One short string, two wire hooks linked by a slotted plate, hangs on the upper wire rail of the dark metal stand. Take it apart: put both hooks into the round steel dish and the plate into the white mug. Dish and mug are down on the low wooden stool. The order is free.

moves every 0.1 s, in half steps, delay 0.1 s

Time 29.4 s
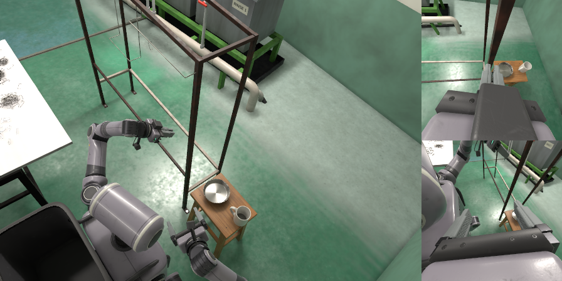C554 R501765354469548582587478545094e561794293 L485779452573557537545500411007e400796460

L578566436500514500500e549514505
L579566438499514498500
L578566441499514498500
L578564444500512500500
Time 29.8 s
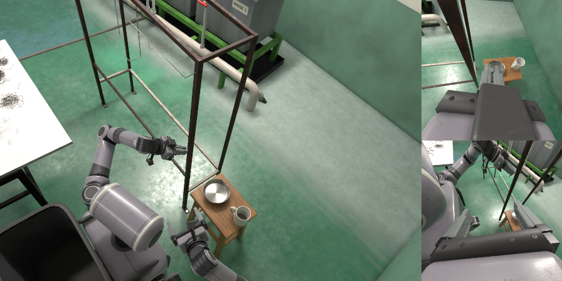C554 R501765354469548582587479545094e561794293 L502793439576557529536500407007e411800461

L579566445500512500500
L582568446500514500500
L582570450500514500500
L582570453500512500500e563530483
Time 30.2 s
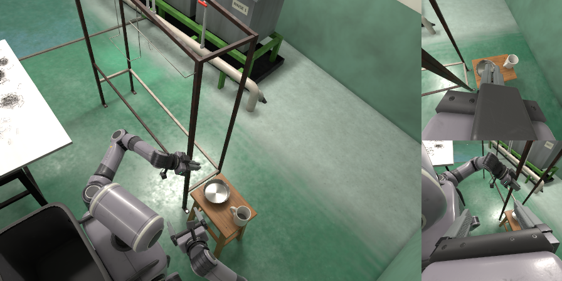C554 R501765354469548582587478545094e561794293 L518807428579558522527500404007e425805459

L580570454499510503500e565528477
L580570457499510506500e563528476
L581574459498510508500e563524471
L580578464498510511500e562526467
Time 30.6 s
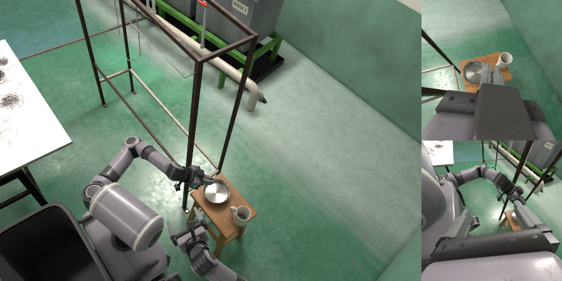C554 R501766353469548582587478545094e561793293 L535822418578560516520500402007e439811455

L581572466499508513500
L580580469499508516500
L580578471497508514500
L579578474497506514500
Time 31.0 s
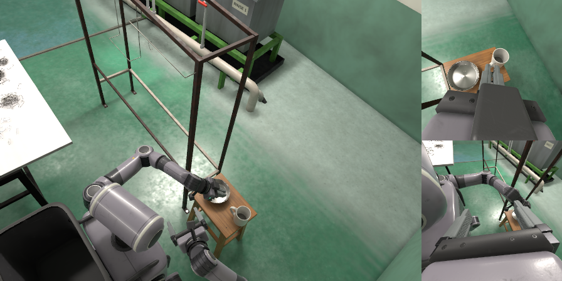C554 R501765354469548582587478545094e561794293 L552837410573568510513500401007e453816446

L581578476497504514500
L577574478500502510500
L571568483500502507500
L557552487
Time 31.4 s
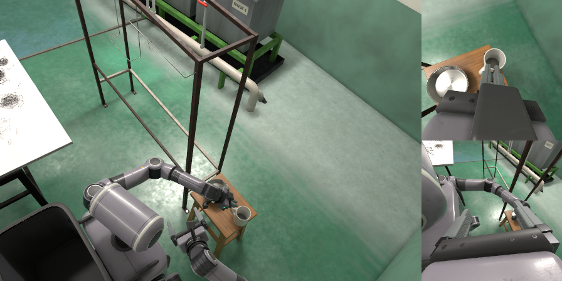C554 R501765354469548582587478545094e561794293 L568853405567574507511500401007e466821433

L540538494499500503500
L522520500
hold
hold
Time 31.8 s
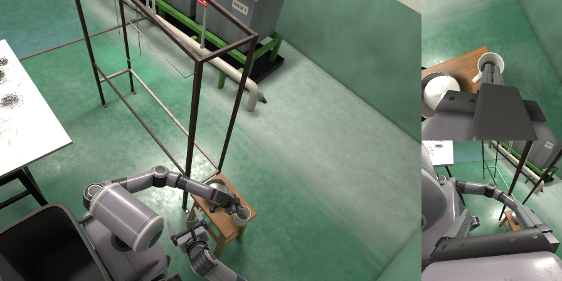C554 R501765353469548582587478545094e561794293 L576860403565576507510500401007e472823424

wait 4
L501498502
hold
hold
hold
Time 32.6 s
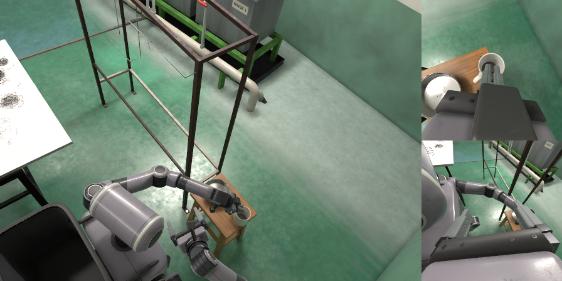C554 R501765353469548582587479545094e561794293 L576860404565575507510500401007e472823424

L514516500
L530530501501500497500
L536542502
L533544502501500497500
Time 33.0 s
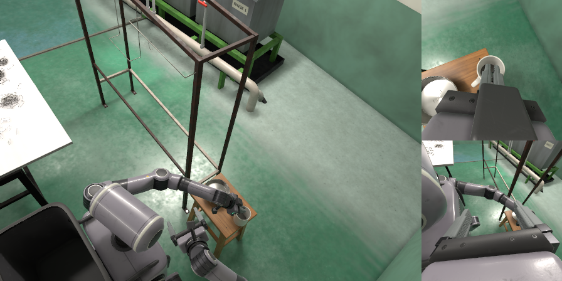C554 R501765354469548582587479545094e561794293 L580864404566575507510500401007e473824420

L523548501
L513546501
L506544501
L504536499500500500510
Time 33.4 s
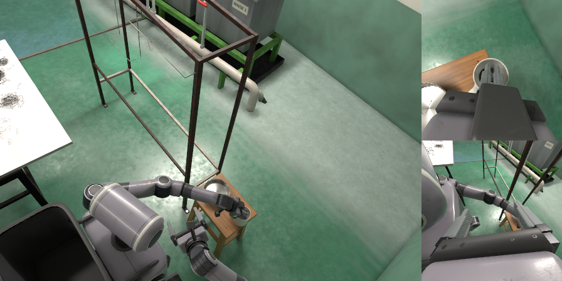C554 R501765354469548582587478545094e561794293 L584873404566574507510500401007e476827413

L502522499500500500506
hold
hold
hold
